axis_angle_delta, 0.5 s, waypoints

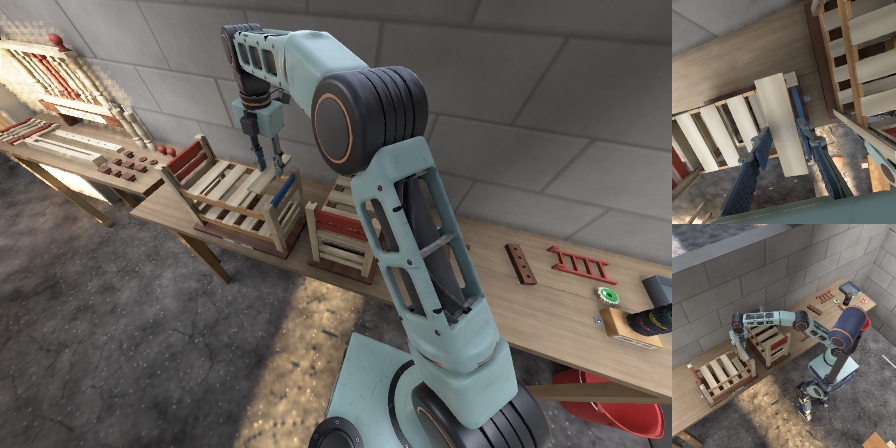R 409 520 302, 0 8 -100, -2 -100 -8, 43. Base. Camera -10 162 715, 57 21 -80, 35 -94 0

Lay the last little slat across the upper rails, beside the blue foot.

position: -0.9 2.5 -3.1; rotation: 1.00 -0.05 -0.05 0.3; gripper: 3.3
base: 0.0 0.0 0.0
